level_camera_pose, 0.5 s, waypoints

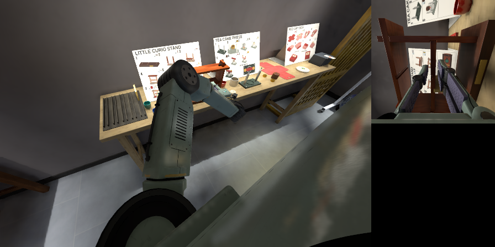R 163 421 658, -32 0 95, 0 100 0, 22. Base. Camera 1328, 0 76 65, 100 0 0
R541605414468500595500600500022 B500500500

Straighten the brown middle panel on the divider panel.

R540605417468500595500600500022
